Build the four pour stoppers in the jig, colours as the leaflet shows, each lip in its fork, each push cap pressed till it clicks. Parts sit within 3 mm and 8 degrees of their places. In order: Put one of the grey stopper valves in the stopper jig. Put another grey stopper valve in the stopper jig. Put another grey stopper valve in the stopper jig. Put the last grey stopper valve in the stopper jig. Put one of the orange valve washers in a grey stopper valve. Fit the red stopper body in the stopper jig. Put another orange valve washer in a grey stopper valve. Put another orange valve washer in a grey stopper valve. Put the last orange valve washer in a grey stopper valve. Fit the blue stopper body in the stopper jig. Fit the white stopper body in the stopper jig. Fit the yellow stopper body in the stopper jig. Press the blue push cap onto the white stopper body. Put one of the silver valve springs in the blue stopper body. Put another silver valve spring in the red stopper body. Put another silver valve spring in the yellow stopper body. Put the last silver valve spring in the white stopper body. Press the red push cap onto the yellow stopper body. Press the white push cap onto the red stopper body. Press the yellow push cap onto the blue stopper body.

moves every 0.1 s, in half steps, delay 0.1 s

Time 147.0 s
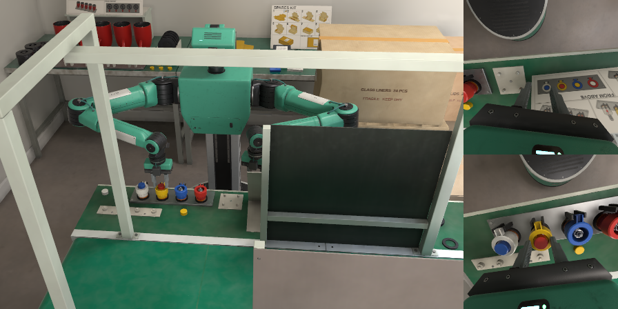C534 R423807645500600500600500491040e341737684 L523800640500600500594500465040e614735660

R463486510500500500508
R438490515e465496554
R414492518e457498574
R404496520e452508588
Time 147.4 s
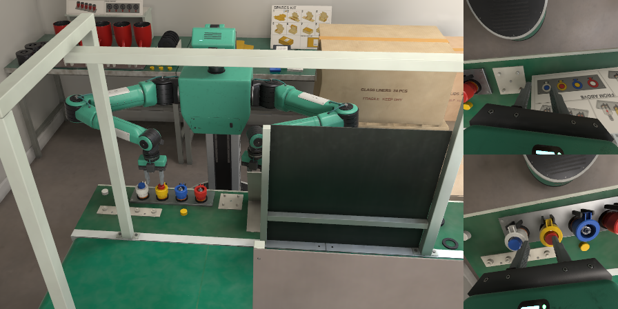C534 R417804646500600500600500491048e335735692 L523800640500600500594500465040e614735660

R401500521e457512590
R401500521e464510590
R399498521
R399498520
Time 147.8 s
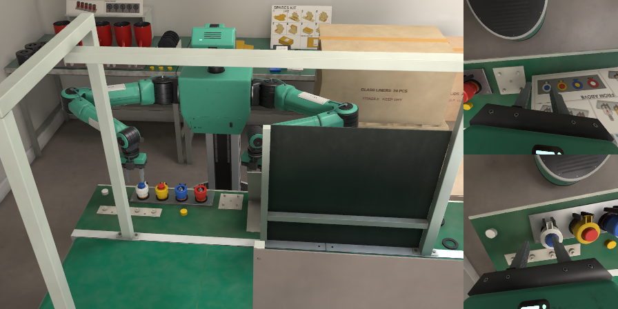C534 R393804651501600500600499491048e325737713 L523800641500600500594500465040e614735660

R401498521
R403502522
R408508520
R425518515
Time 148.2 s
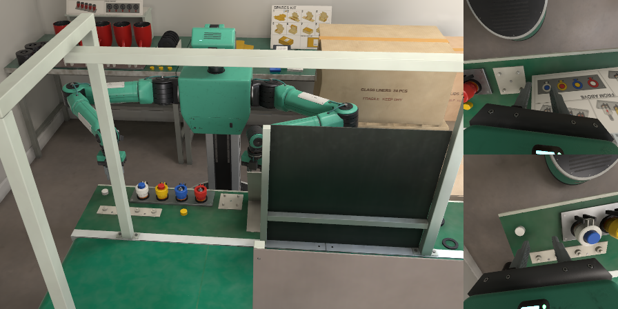C534 R371804655501600500600499491048e321741733 L523800640500600500594500465040e614735660

R444524512
R469526508
R489524503
R499516502
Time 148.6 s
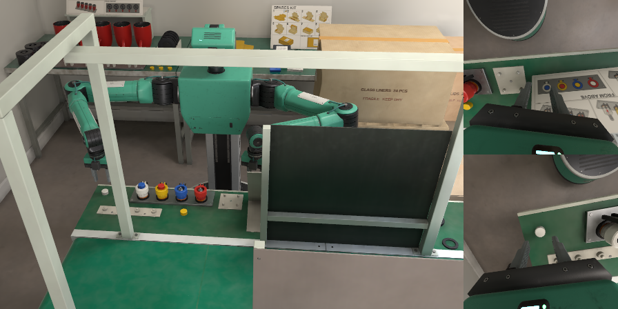C534 R358809657501600500600499491048e320743741 L523800640500600500594500465040e614735660

R502510501
hold
R502500501
hold
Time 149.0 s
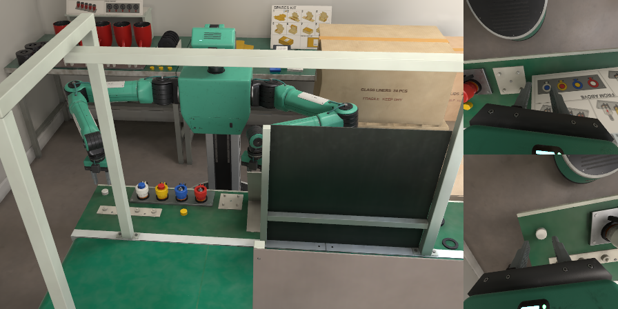C534 R358812657500600500600500491048e320744741 L523800640500600500594500465040e614735660

hold
R502512501
R502528501
R504540502
R504546502
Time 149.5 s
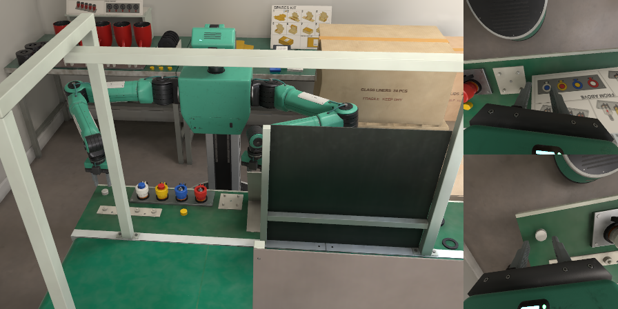C534 R358816657500600500600500491048e320744740 L523800641500600500594500465040e614735660

R504536502
R501522503
hold
hold
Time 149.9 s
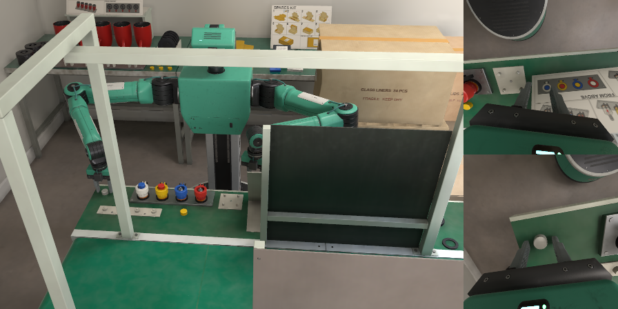C534 R358824657500600500600500491048e320745739 L523800640500600500594500465040e614735660

R502498501499500502460
R502498501499500502460
R502498501500500500460
R502498501500500500472
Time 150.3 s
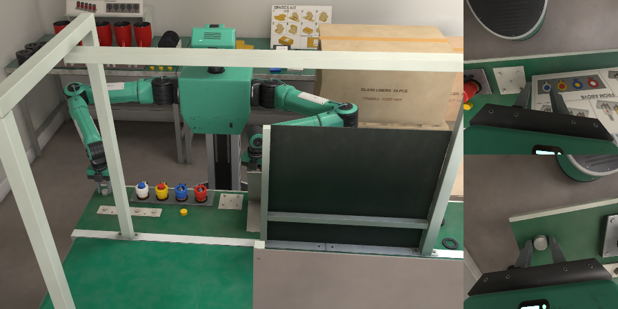C534 R359824657500600500600500491028e320745739 L523800640500600500594500465040e614735660

hold
hold
R499482502
R501464503e497490501
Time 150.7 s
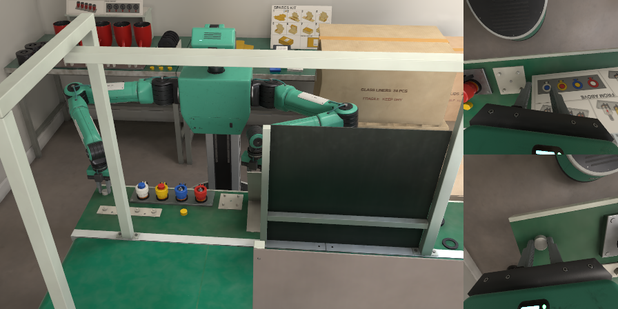C534 R359824657500600500600500491027e320745739 L523800640500600500594500465040e614735660

R505438503
R512416499
R536418496
R568432490
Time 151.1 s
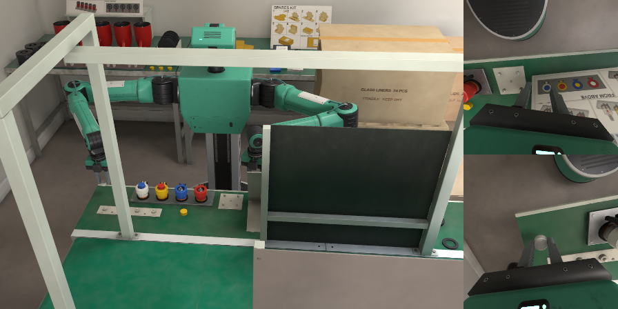C534 R360809657500600499600500490027e320743741 L523800641500600500594500465040e614735660

R599458484e508480428
R622480482e514478404
R632492481e525476387
R634496482
